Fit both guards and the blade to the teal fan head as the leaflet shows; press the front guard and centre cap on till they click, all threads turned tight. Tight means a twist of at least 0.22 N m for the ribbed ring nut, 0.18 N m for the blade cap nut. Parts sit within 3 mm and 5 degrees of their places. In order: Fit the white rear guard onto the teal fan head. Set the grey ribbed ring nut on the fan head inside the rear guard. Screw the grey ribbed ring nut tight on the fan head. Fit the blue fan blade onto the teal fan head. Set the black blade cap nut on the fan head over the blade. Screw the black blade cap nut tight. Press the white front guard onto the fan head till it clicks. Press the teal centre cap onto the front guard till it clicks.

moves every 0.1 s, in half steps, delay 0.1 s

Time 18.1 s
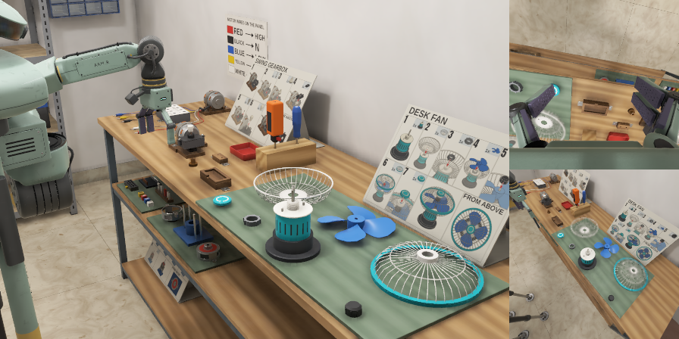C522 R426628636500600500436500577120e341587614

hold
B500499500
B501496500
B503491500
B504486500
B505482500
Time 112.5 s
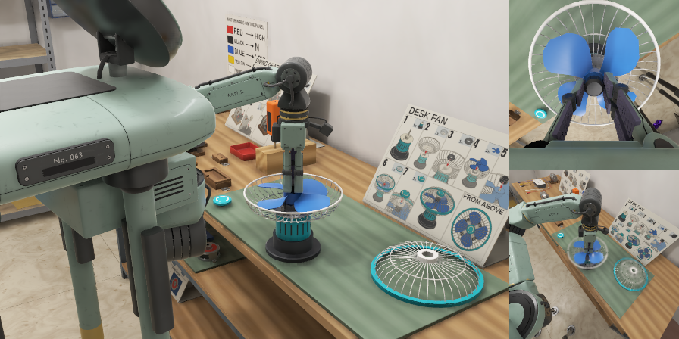C522 R516629557500600500488500401031e432599572

hold
hold
R499496501500502500514
R499480501
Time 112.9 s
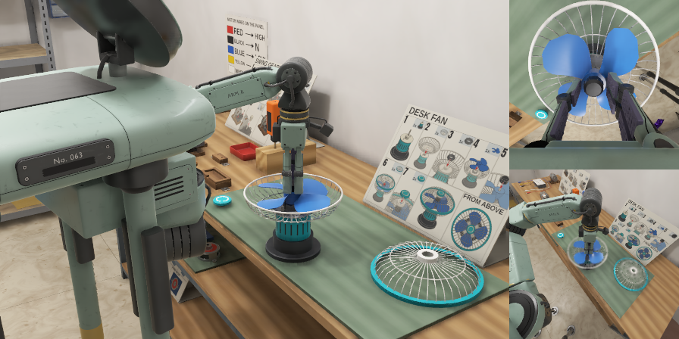C522 R516629557500600500486500401045e433599572

R503462497
R521460490500496500500
R542472479500490500500
R567492467500486500500e562464499
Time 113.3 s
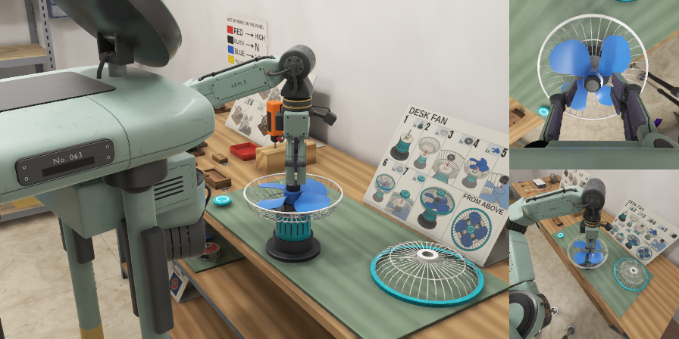C522 R519621556500600500488500401057e436596572

R585508460500484500500e578464497
R594522457500482500500e586474497
R595528455501478499500e589482494
R592530456500478497500e586488491
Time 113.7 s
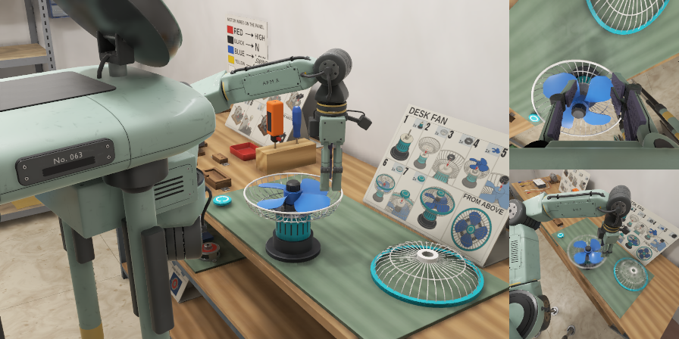C522 R535623548499600500499500400057e452589572

R591532457500478497500e586492488
R591536457499478499500e590494484
R591536457500478500500e589498480
R591536457501478499500e587504475
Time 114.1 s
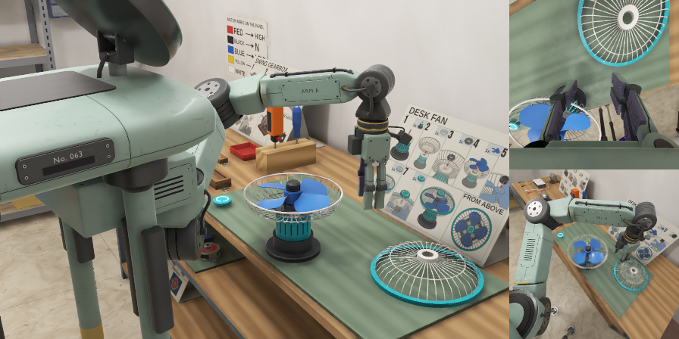C522 R555630539499600499516500401057e472586569

R592538456500480497500e588508471
R591540457500480497500e586512468
R583538460501482499500e578514467
R570532467501486499500e563512469
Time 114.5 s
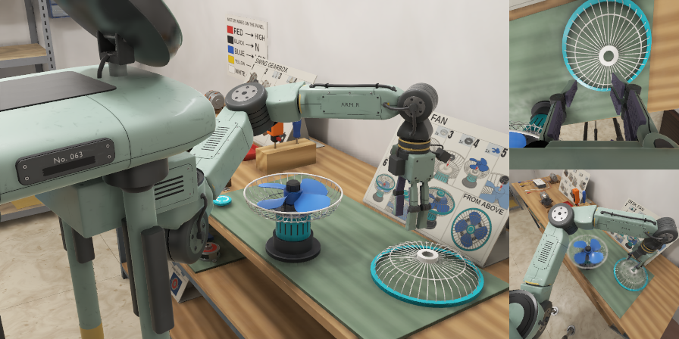C522 R575638530499600499531500405057e492588563

R549524478500492497500
R525512488500496497500
R508506497
hold
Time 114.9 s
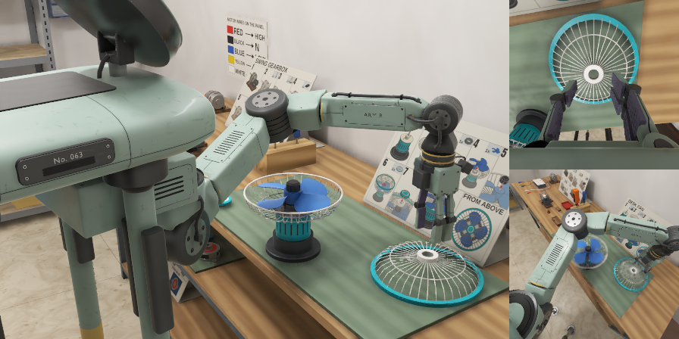C522 R586643525499600500538500407057e503590558

hold
R501524501
R501546501
R500552503
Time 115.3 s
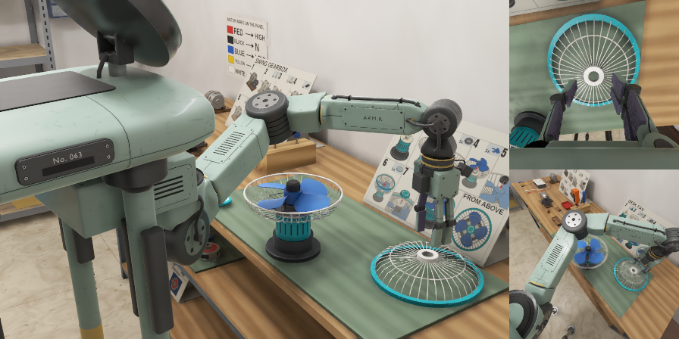C522 R586646525500600500538500407057e503591559

R499544501e499516507
R500536500e499510504
R500530500
R500518500
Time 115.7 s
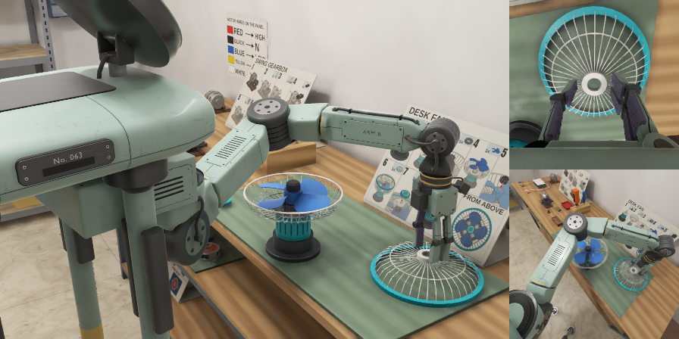C522 R586656525500600500538500407057e503595560

hold
hold
R500498500500500500473
hold
R500500500
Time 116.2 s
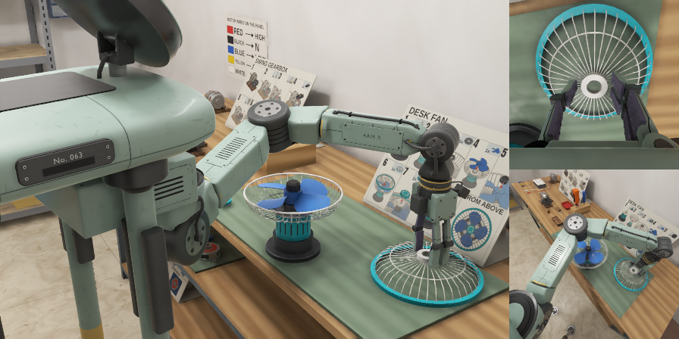C522 R586657526500600500538500407056e503597561

hold
hold
hold
hold
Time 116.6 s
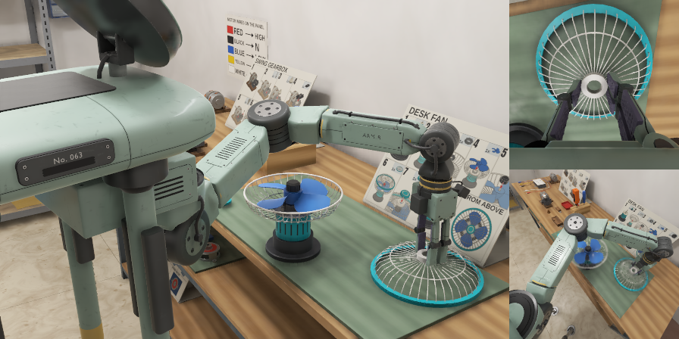C522 R586657526500600500538500407042e503597561

hold
R500496500
R500478500
R500452500
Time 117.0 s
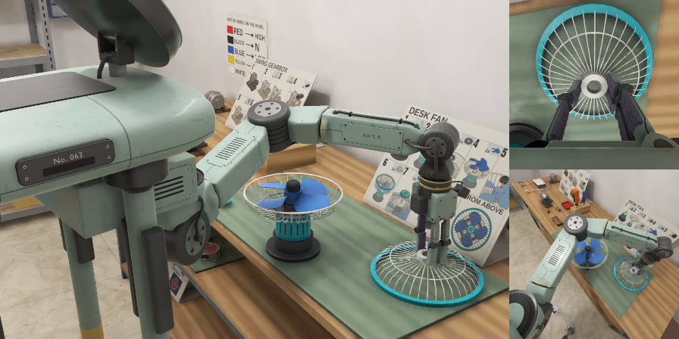C522 R586657525500600500538500407042e503597561

R499424501e494462489
R494402503e490450485
R482394507e480452489
R468400513
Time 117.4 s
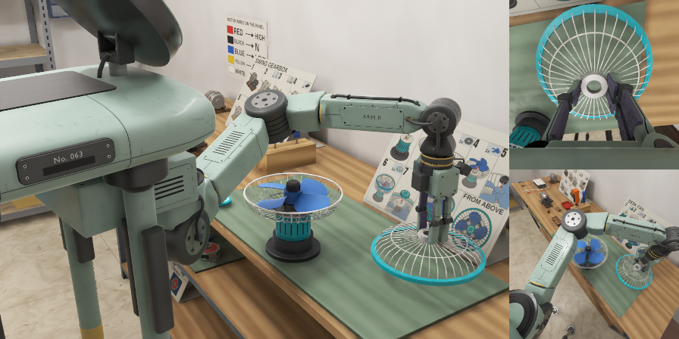C522 R586641526500600500538500407042e502589558

R452408524e465482513
R437418531
R423434537
R416446539
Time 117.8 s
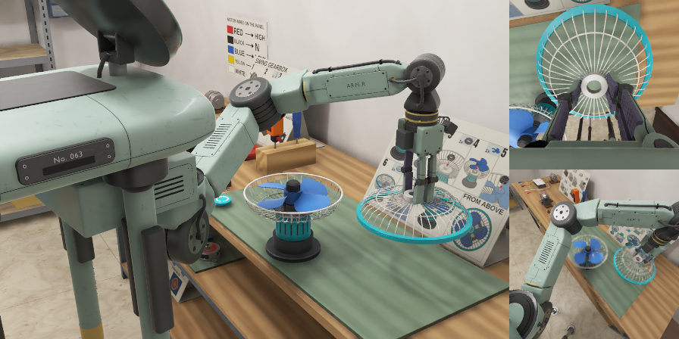C522 R576621530501600500538500407042e493583560

R408456544e414486526
R403466546e407490525
R403476546e409500523
R401484546e404508522
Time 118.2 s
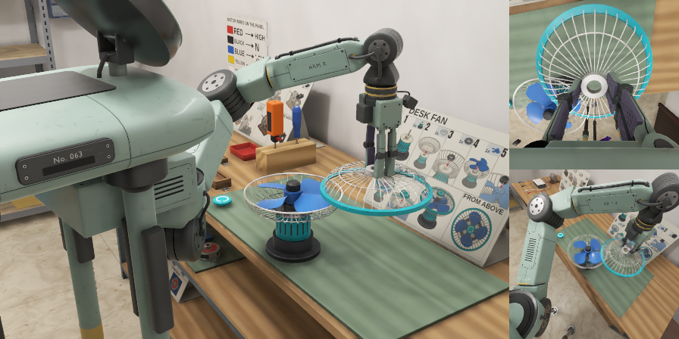C522 R556611539501600500538500407042e475581566

R399490547e397502512
R399496547e395506508
R399500547e400518506
R402504547e404528505
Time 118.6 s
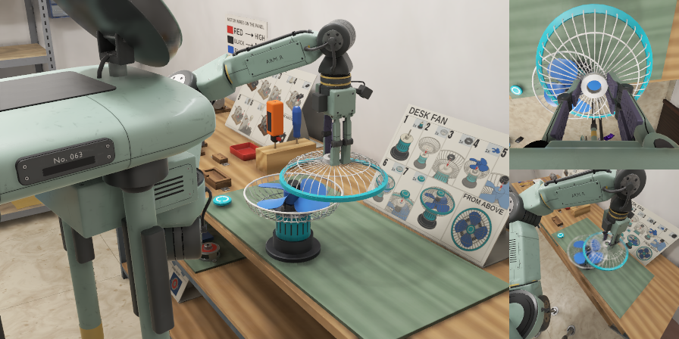C522 R534608549501600500538500407042e453582569

R423506537e426526502
R443506525e448520500
R471504513e473512499
Re492504500
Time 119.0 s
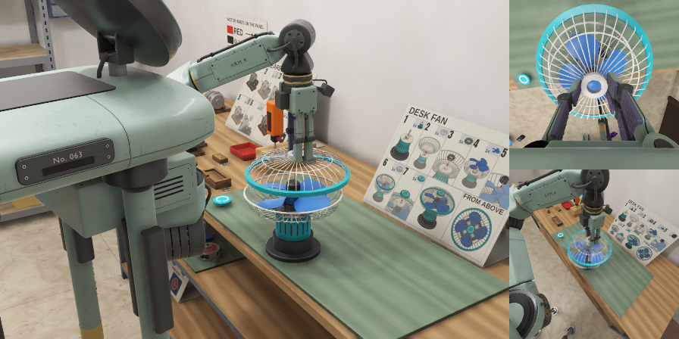C522 R518609556501600500538500407042e436587569

R500500500500502500500
hold
R500500500500500500500
R501504501
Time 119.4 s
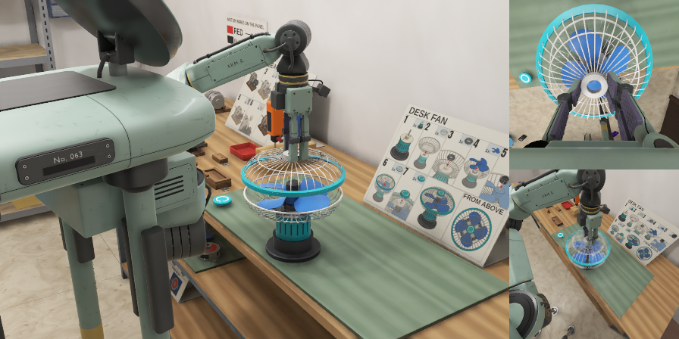C522 R516609557500600500537500407042e435588569

R501522501
R501540501e490518504
R500542500e482502496
R500536500e477488489
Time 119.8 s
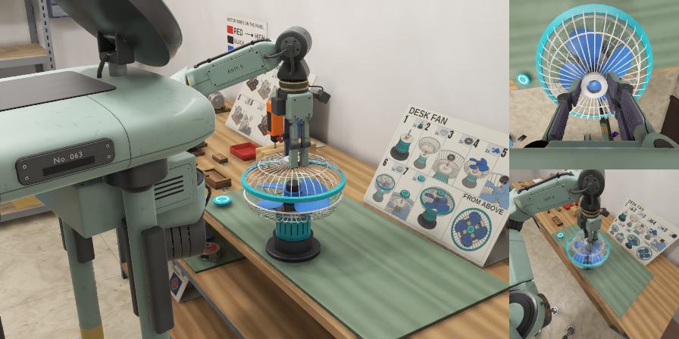C522 R516614557500600500537500407042e434590570

R500526500e483492492
R500522500e492506500
R500520500e494510503
R500522500e494510503
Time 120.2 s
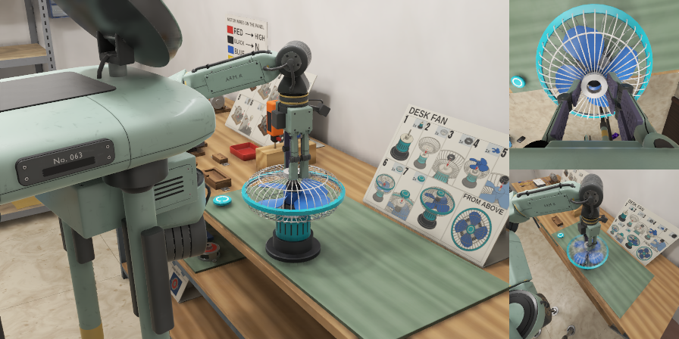C522 R516621557500600500537500407042e431589568

hold
hold
R500514500
R500508500
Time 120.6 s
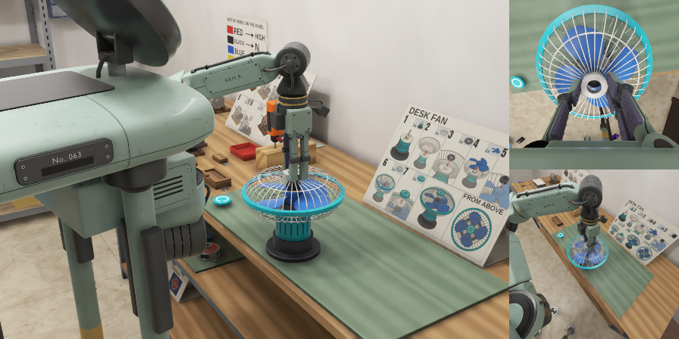C522 R516621557501600500537500407042e431589568

R500500500
R500494500
hold
hold
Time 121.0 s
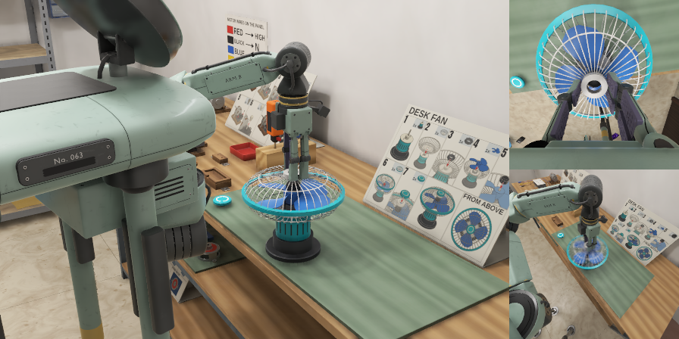C522 R516621557500600500537500407042e431590568

R500494500500500500512
hold
hold
hold
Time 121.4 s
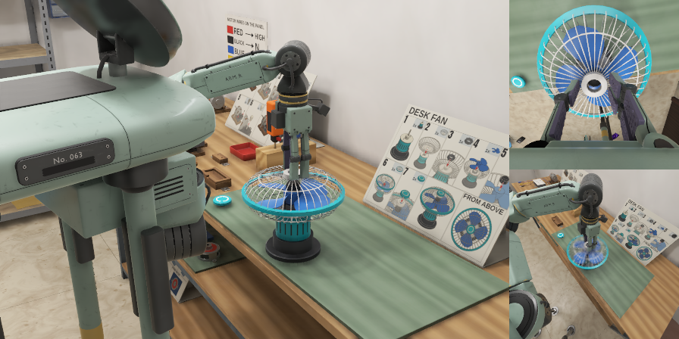C522 R516620557500600500537500407053e431589568

hold
hold
R500490500500500500511
R500470500500498500500
R490460513500494500500e494478489
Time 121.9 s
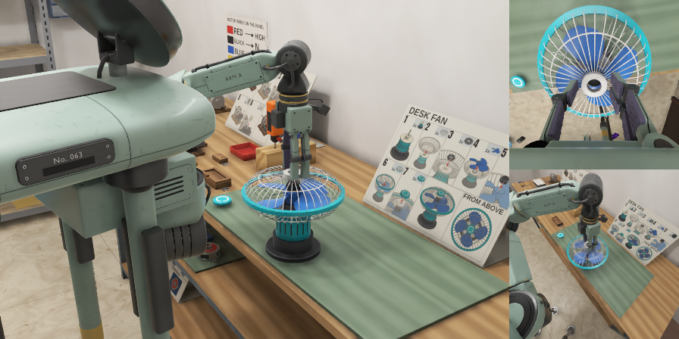C522 R516619557500600500537500407056e431589568

R475460534500490500500e480484486
R460476556500484500500e466500489
R449500573500480500500e456514491
R445520580500476500500e450524491
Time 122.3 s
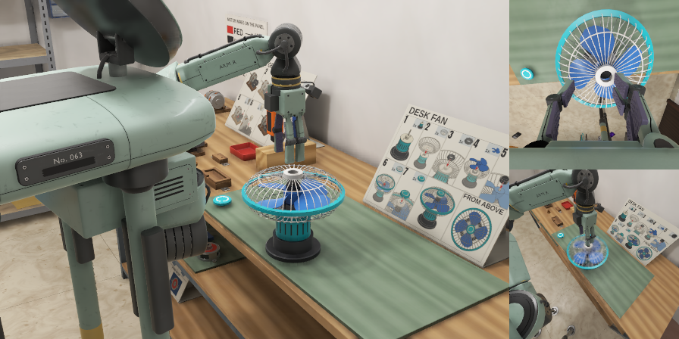C522 R512612562500600500542500409065e428586566

R444532582500474500500e450528491
R445538580501474501500e450512483
R445544578501474501500e451500476
R446546576501472501500e459506480
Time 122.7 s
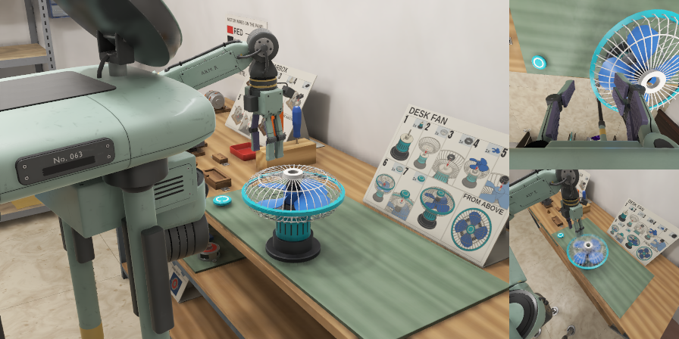C522 R498618582500600499560499420065e417591563

R446548576500472500500e466522489
R449552573500472500500e470528494
R449556573503472500500e474528495
R451558572503472500500e479528496
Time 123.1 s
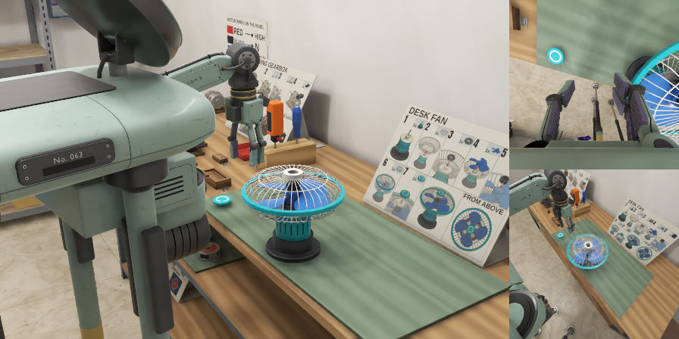C522 R486628598500600499576499435065e409595560

R452560570501474501500e486528500
R455564567501476501500e487532502
R459568560503478500500e489534503
R467566549503482500500e490532502
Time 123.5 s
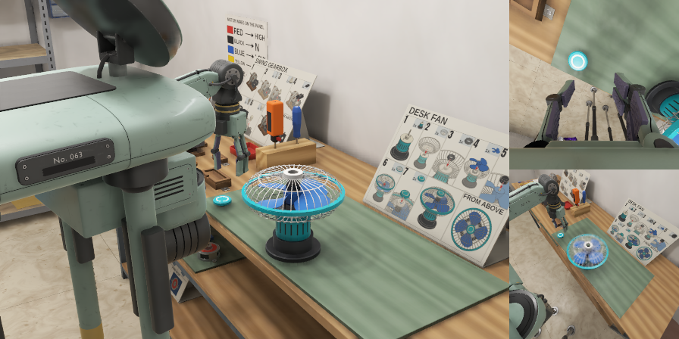C522 R475642613500600499587500451065e406601560

R479552530501488501500
R490534516500492500500
R497516506
hold
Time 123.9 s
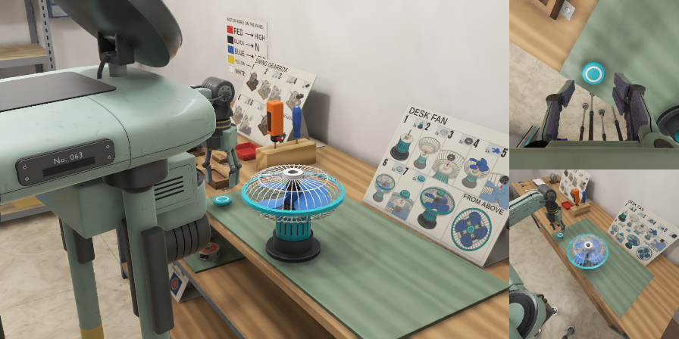C522 R470653620500600499592500460065e404607561

hold
hold
R501522501
R503544503
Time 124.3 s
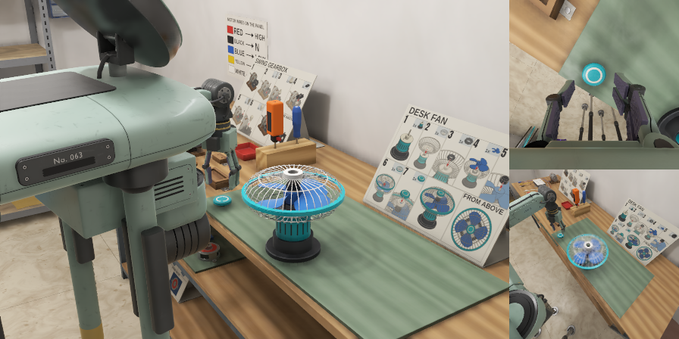C522 R470654621500600499592500461065e404608561

R503550503e494522500
R501540501e497512500
R500534500
R500530500
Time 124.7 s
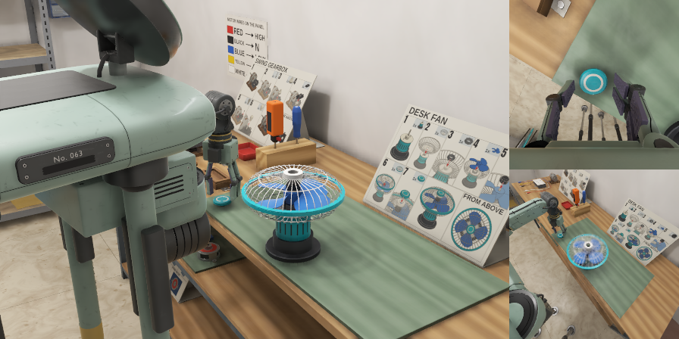C522 R470662621500600499592500461065e404612561

R500516500
hold
R500500500
R500500500501500501473
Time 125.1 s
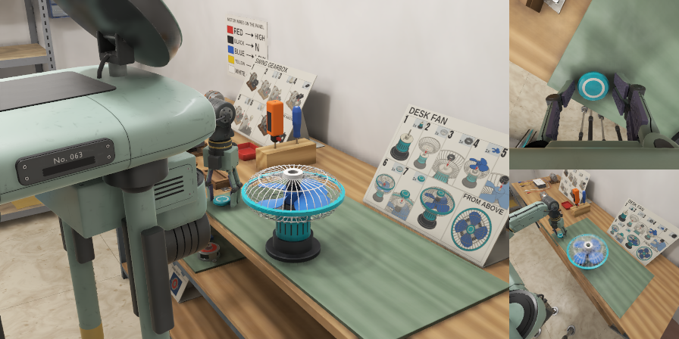C522 R470667621500600500592500461065e403614561

hold
hold
hold
hold
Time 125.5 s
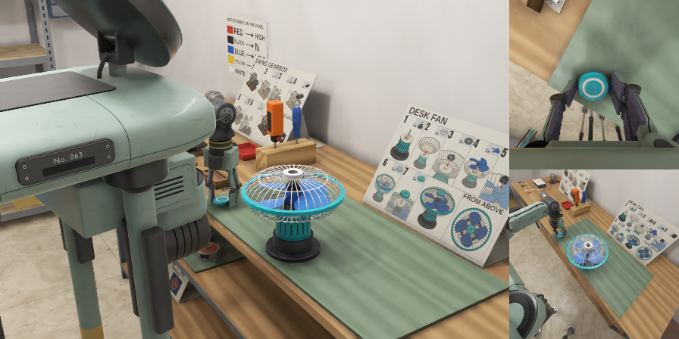C522 R470667621500600500592501461053e403614561

hold
hold
hold
R500498500
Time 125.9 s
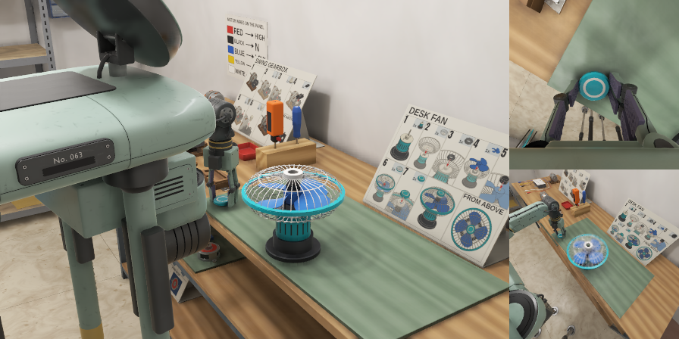C522 R470667621500600500592501461049e403614561

R500480500
R503456497
R508430489e504462496
R515414476e507452496
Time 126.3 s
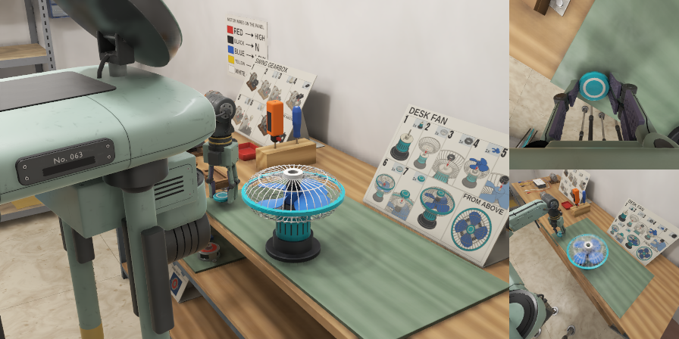C522 R470664621499600500592501461049e404612561

R526408461e508450494
R534412450499500499500e510454496
R543420441e513456495
R547426434e517458497
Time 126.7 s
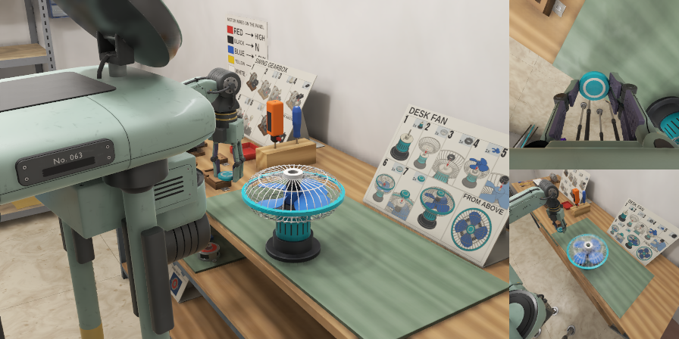C522 R476643613500600501592500461049e405602560

R549432428e518462498
R551438427e521460498
R552442422e524460498
R555446420e528460499
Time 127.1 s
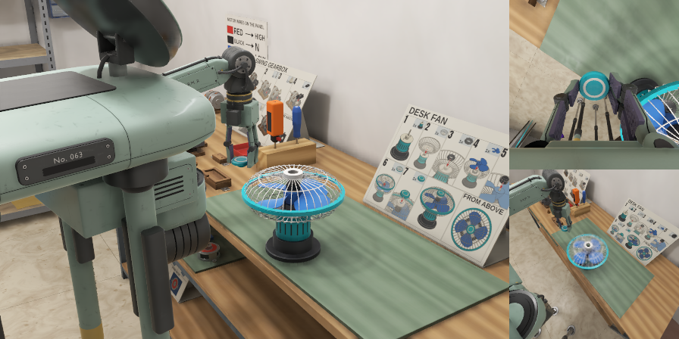C522 R486628598500600501592500461049e409592559

R555452420
R556456418
R559460415e546486516
R560464414e551484516
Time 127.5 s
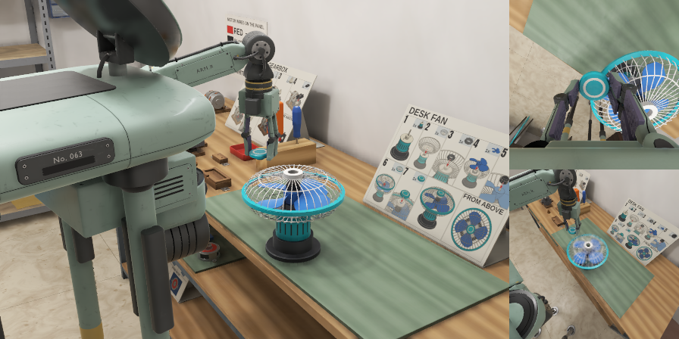C522 R499617581500600501592500461049e415585559

R560476414e554486516
R556488418e557496521
R543506438e544506520
R529520458e527506512
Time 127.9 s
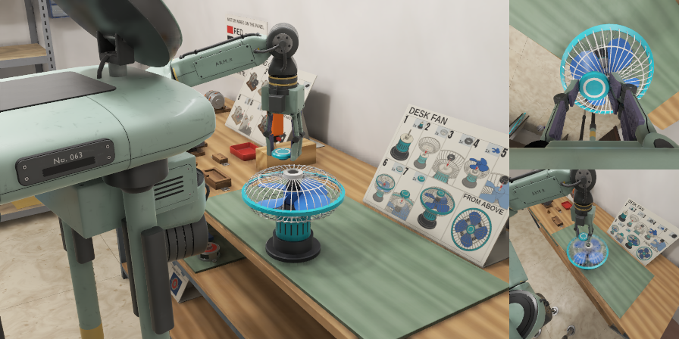C522 R512612562500600501592500461049e427582563

R514516480
R504506496
hold
R499500501500502500500
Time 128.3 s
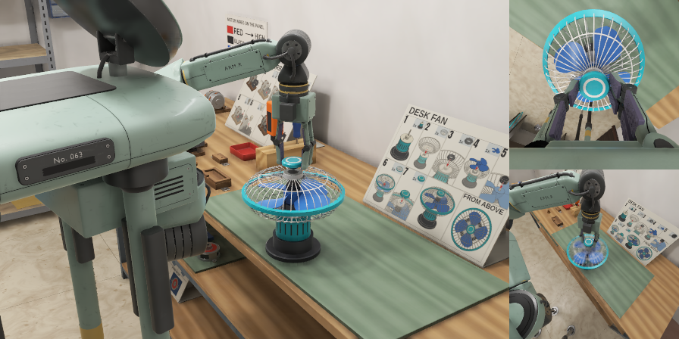C522 R516614557500600500592500461049e431583565

hold
R500500500
R500502500
R500510503
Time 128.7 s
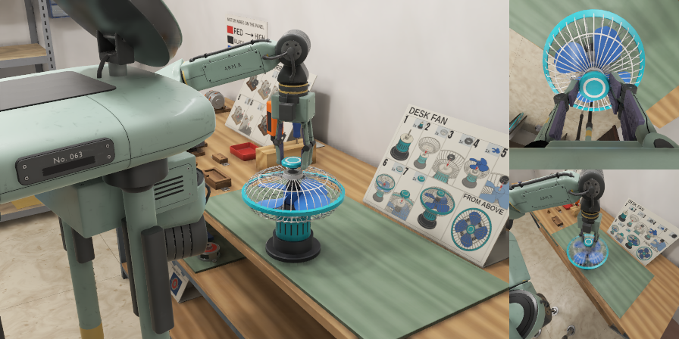C522 R516614557500600500592500460049e431583565

R500518503
R500522503
R500522503
R500522500e494504500
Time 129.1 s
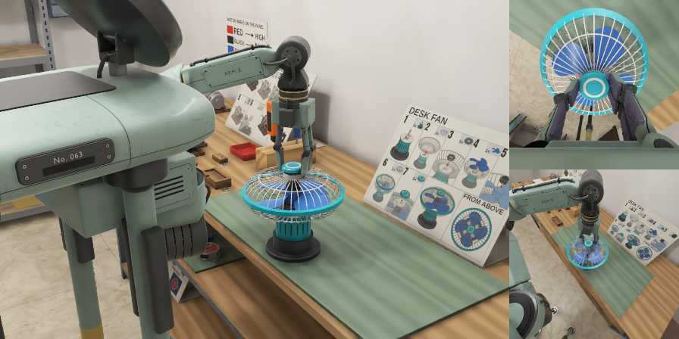C522 R516618557500600500592500460049e430585566

R500520500
R500518500
R501516501
R500508500
R500498500
